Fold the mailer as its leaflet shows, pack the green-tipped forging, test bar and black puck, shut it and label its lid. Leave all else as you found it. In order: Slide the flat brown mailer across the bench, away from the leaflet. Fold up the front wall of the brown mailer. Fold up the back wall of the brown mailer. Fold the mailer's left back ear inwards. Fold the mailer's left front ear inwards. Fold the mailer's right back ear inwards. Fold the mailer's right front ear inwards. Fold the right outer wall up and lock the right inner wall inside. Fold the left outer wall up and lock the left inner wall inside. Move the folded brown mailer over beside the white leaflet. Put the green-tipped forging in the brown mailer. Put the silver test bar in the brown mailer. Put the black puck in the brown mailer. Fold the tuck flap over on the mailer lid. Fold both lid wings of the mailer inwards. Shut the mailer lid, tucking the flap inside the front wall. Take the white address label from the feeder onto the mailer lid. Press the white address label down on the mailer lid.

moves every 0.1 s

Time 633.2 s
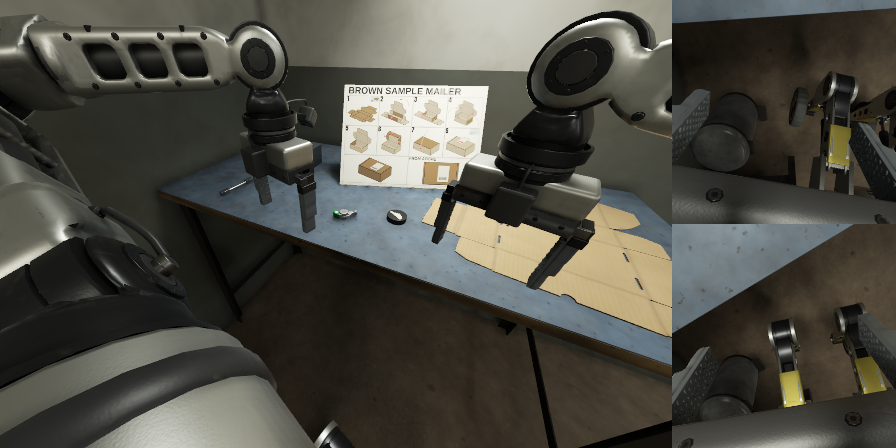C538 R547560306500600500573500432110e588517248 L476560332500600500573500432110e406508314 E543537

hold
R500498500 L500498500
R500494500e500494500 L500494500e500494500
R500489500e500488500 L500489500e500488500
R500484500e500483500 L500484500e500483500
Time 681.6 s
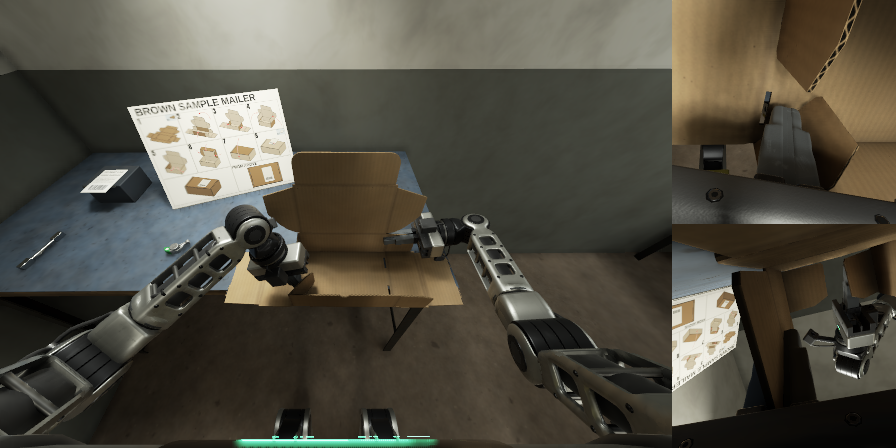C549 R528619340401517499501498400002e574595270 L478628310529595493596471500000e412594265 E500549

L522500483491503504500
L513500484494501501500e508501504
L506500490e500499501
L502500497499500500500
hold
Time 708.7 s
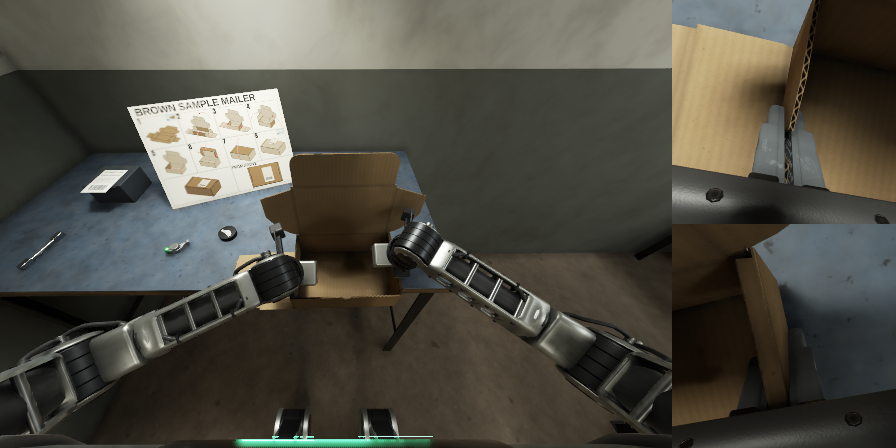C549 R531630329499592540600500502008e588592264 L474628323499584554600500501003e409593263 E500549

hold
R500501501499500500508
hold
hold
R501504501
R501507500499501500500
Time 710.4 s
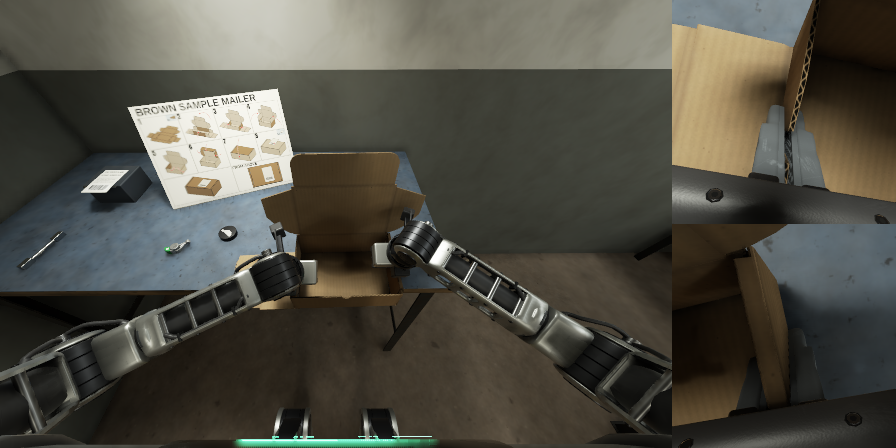C549 R531630329499592539600500502009e587592264 L474628323499584553600500502003e409593264 E500549

R502502500500501500490
R502501500
hold
hold
L500500500500500500500
hold
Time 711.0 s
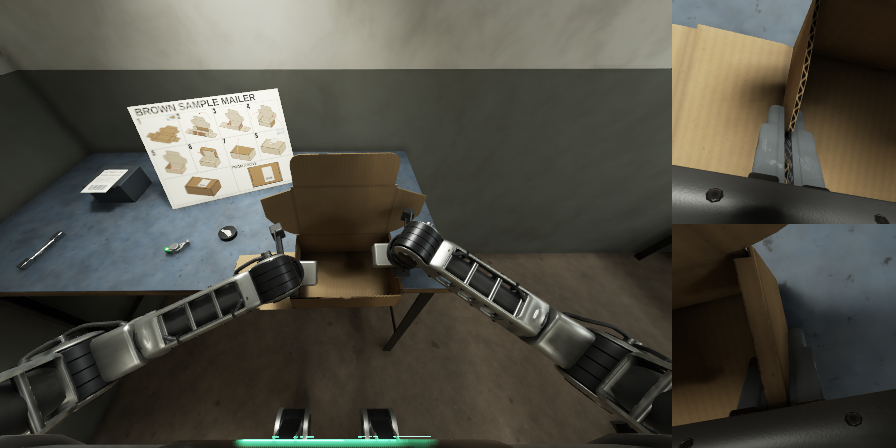C549 R531630328499592539600500502009e588592264 L474628323499584554600500502003e409593263 E500549

hold
hold
L500500500500500500500
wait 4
L500500500500500500520
hold
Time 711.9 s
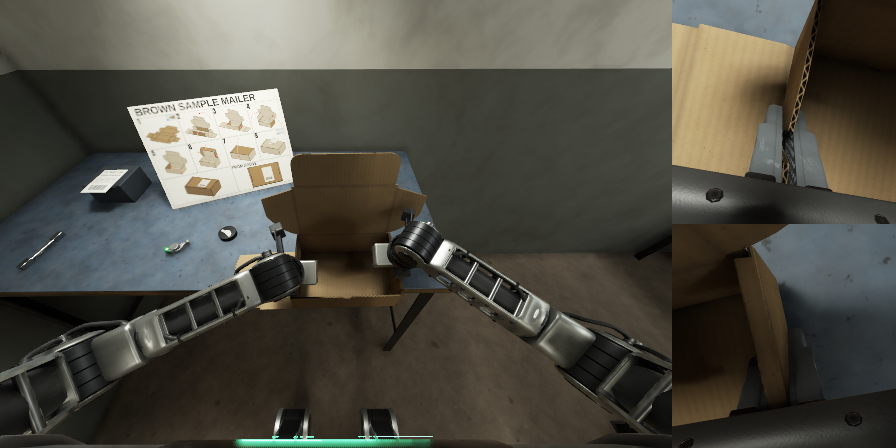C549 R531630328499592539600500502009e588592264 L474628323499584554600500502020e409593264 E500549

hold
hold
R500501500501500500508 L500502500
L500504499501501500500
R500503501 L500505499
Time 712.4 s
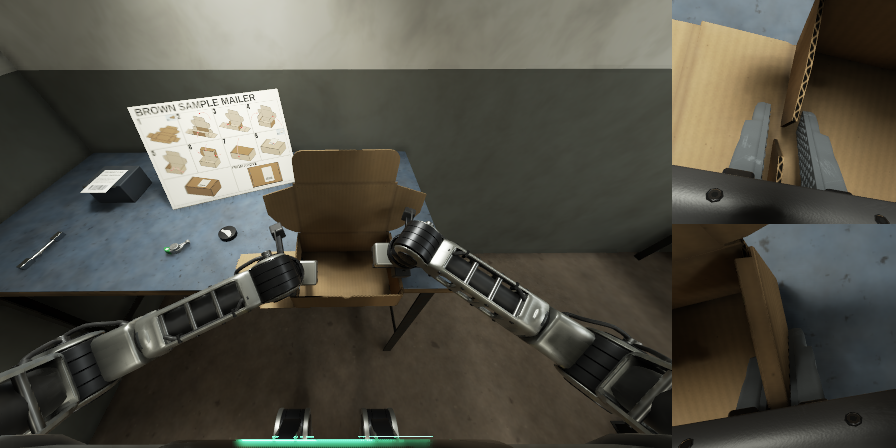C549 R531630329500592539600500501009e588592264 L474628323499584555600500501023e409593263 E500549

R500508501
R500512501
R500516501 L500505500500499500500
R500517501
R500517501
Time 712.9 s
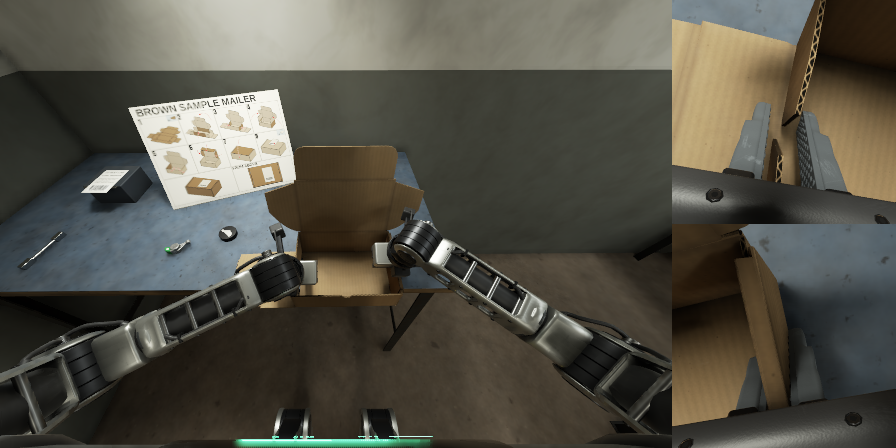C549 R531631329500592538600500501009e587592265 L474629323499584554600500502023e409594264 E500549

hold
hold
hold
hold
hold
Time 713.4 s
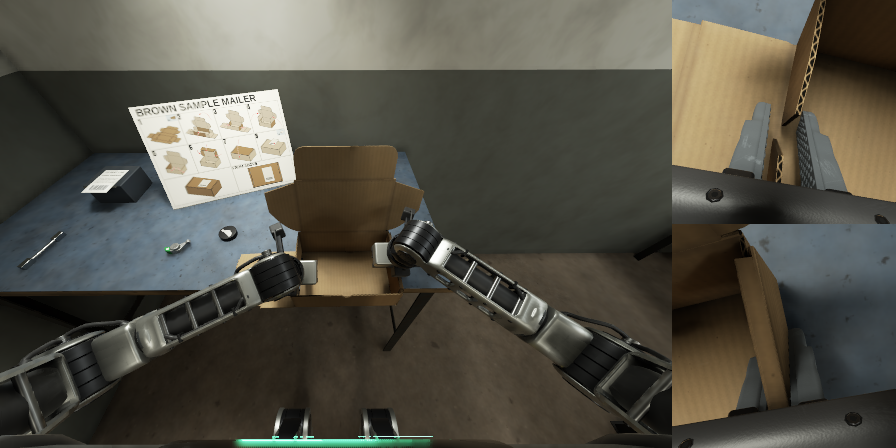C549 R531631329500592538600500501009e587592265 L474629323499584554600500502023e409593264 E500549

hold
hold
hold
hold
hold
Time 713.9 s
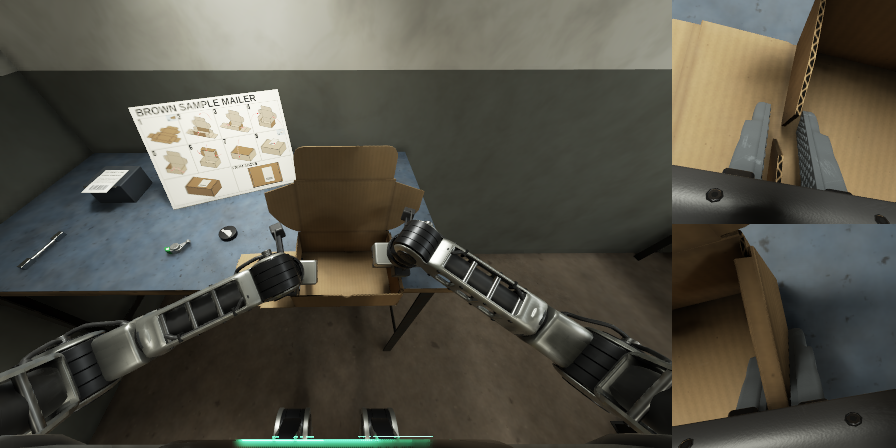C549 R531631329500592538600500501009e587592265 L474629323499584554600500502023e409593264 E500549

R500518501 L500506500
R500520501
R500522502 L500507501
R500524502
R500524502
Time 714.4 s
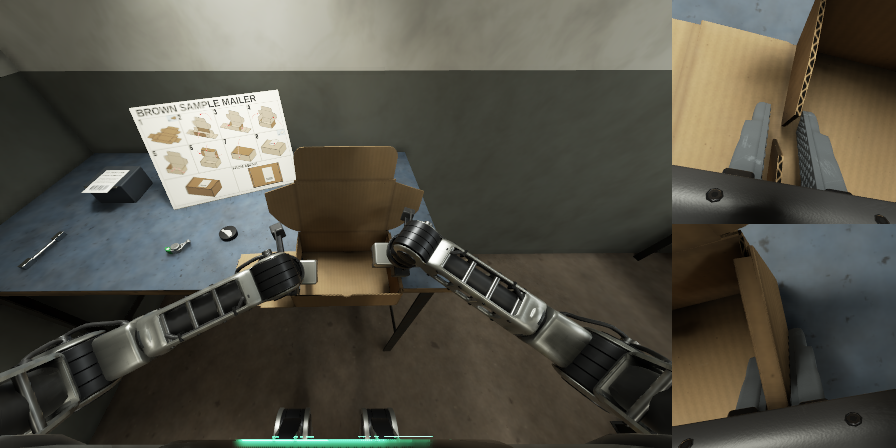C549 R531631330500592539600500501010e587592265 L474629324499584554600500502023e410594265 E500549

hold
hold
hold
hold
hold
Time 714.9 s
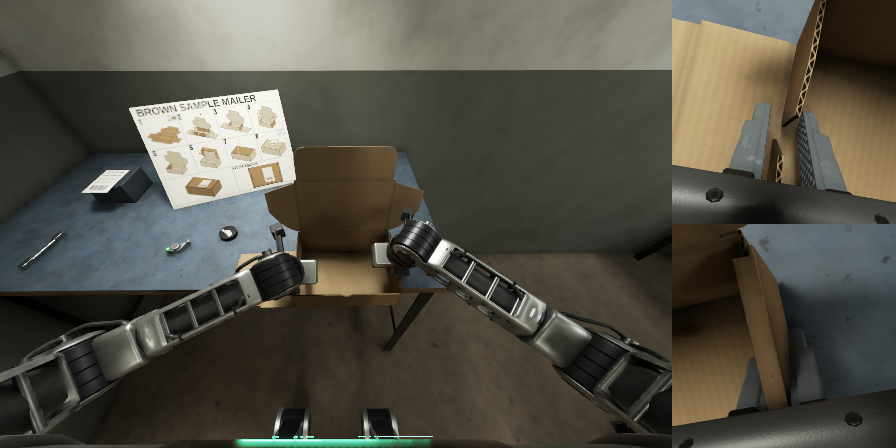C549 R531631330500592538600500501009e587592265 L474629324499584554600499502023e410594265 E500549

hold
hold
hold
hold
L500506500
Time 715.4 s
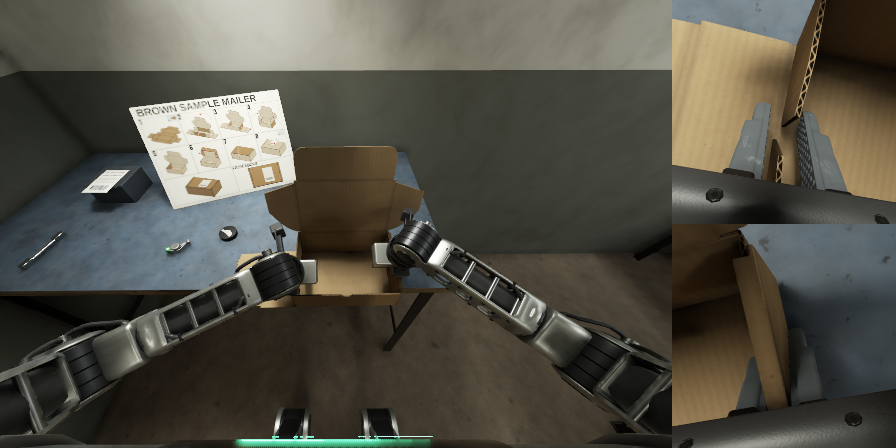C549 R531631330500592538600500501009e587592265 L474629324499584554600499502023e410594265 E500549

hold
hold
hold
R500517502 L500505500
R500511502 L500504500
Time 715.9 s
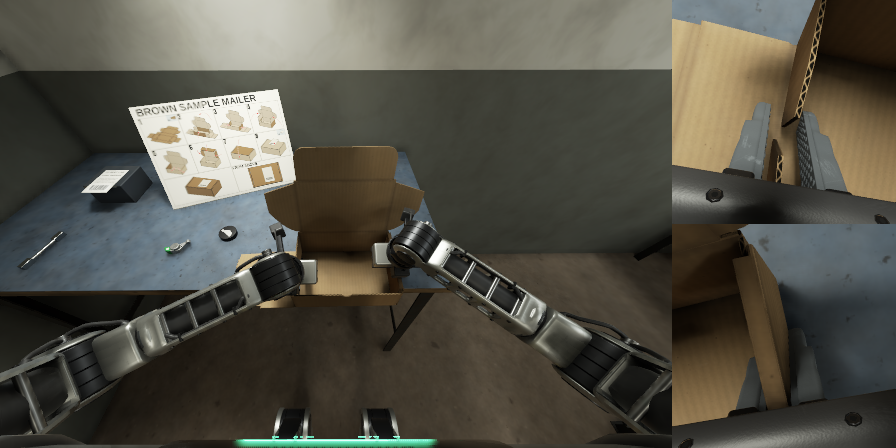C549 R531631329500592538600500501009e587592264 L474629323499584554600500502023e409593264 E500549

R500504502 L501503500
R500499502 L501502499501500501478
R500498502
L500501500502500500500
L500502500
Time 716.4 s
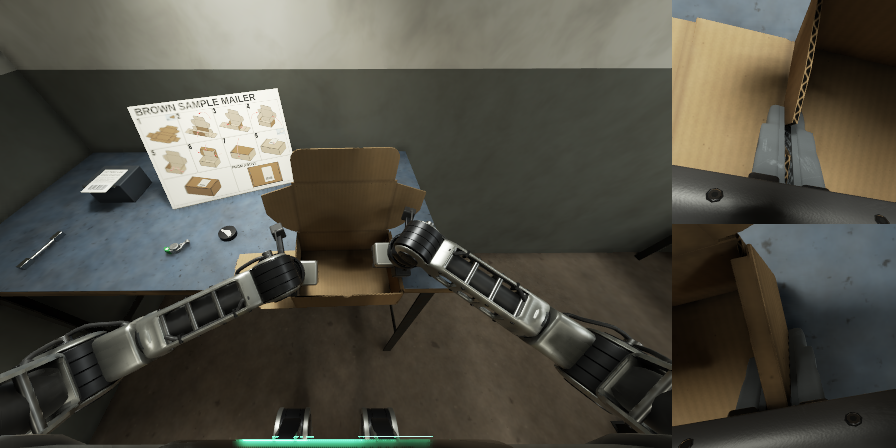C549 R531630329499592539600500502010e588592264 L474628323499584554600500502003e409594263 E500549

hold
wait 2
L500504500499500500500
L500506500498500500500
L500507500497500500500
L500508500496500500500
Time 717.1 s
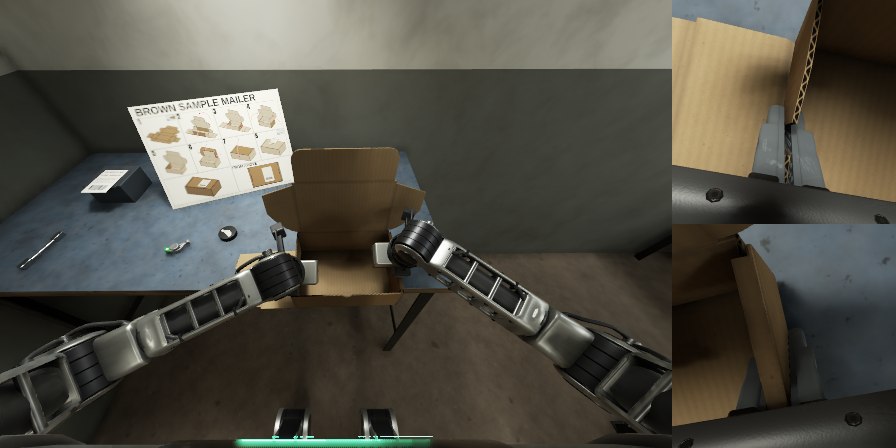C549 R531630329499593538600500502009e587592264 L474629323499585553600500502003e410594264 E500549

L500510500495500500500
L499511500495500501500
hold
L499510500
hold
hold
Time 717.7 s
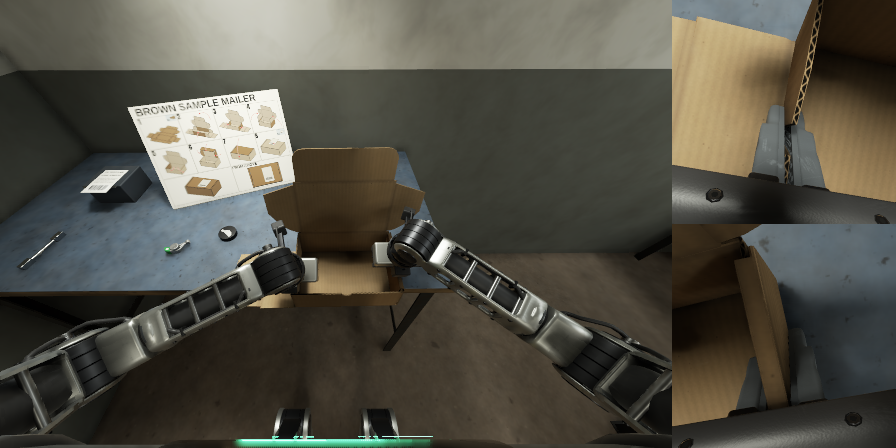C549 R531631329500593538600500501009e587592264 L474629323500587550600500501003e410593265 E500549

L499511500496499501500
L499513500495499501500
L499514500494499501500
L499515500494500501500
hold
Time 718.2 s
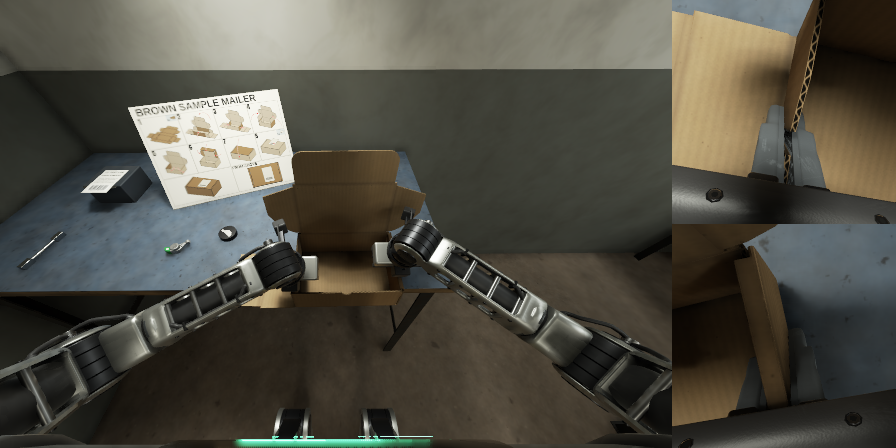C549 R531631329500593538600500501009e587592264 L474630323500589545600499501003e411593266 E500549

hold
L499513501498499501500
hold
hold
R500504502 L498511501
R500508502
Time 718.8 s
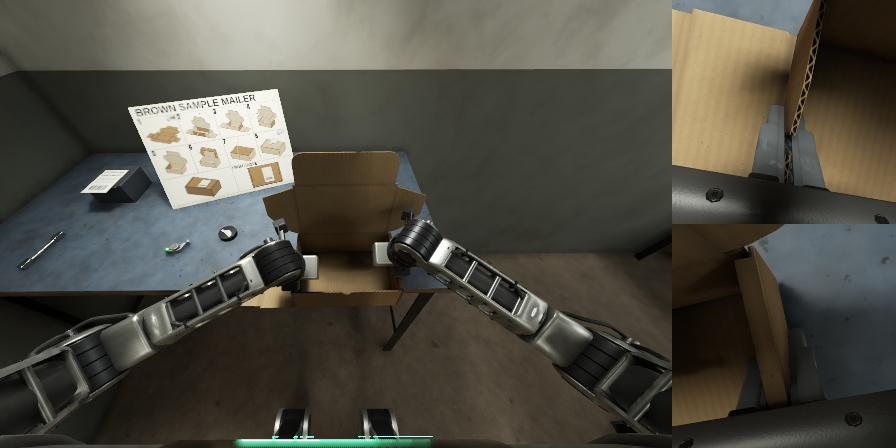C549 R531631329499593538600500501009e587592264 L474630323500590544600500501003e411593266 E500549

R500511501 L499510501
R500515501 L499509501
R500516501
hold
hold
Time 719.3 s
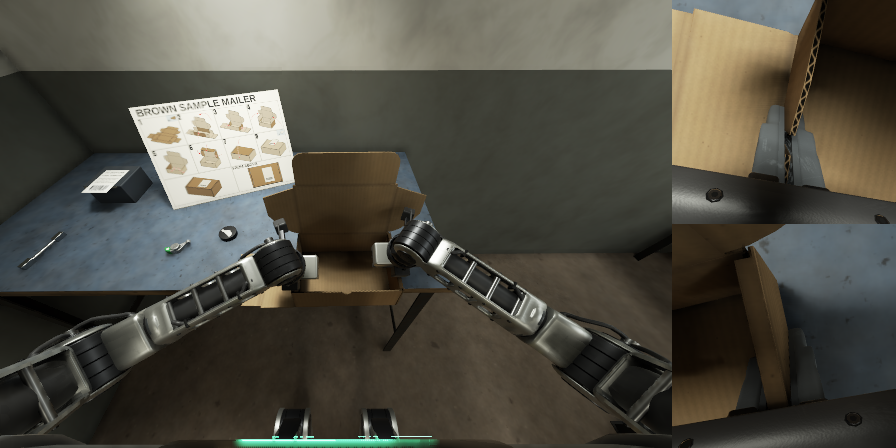C549 R531631330500592539600500501009e587592265 L474631323500590544600500502003e411593267 E500549

R500518501
R500520502
R500522502
R500524502
hold
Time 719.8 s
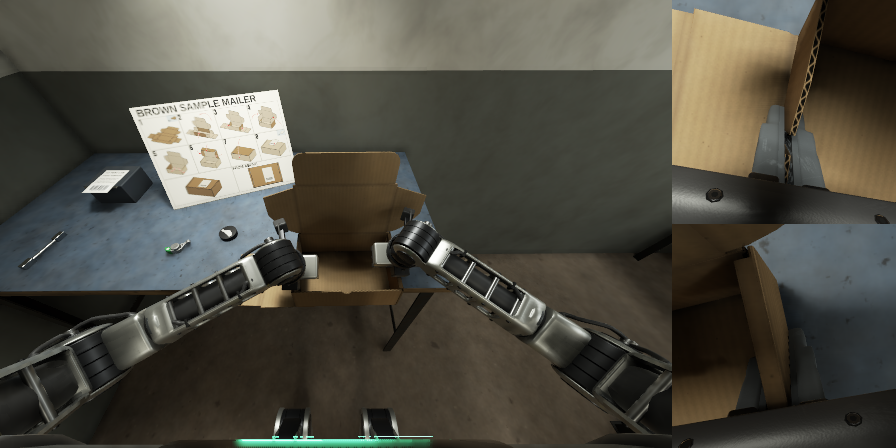C549 R531631330500592539600500501009e587592265 L474631324499590544600500502003e412593267 E500549

hold
hold
R500519501
R501514501500500500490
R500513500
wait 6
R500512501
R500508501
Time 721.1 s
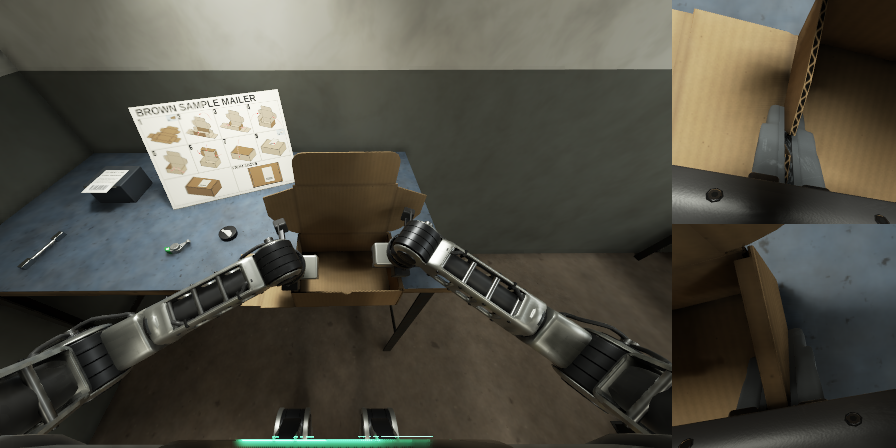C549 R531631330500592539600500501009e587592264 L474630323500590544600500502003e411593266 E500549

R500503501
R500502501
hold
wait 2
R500502501501500500515
hold
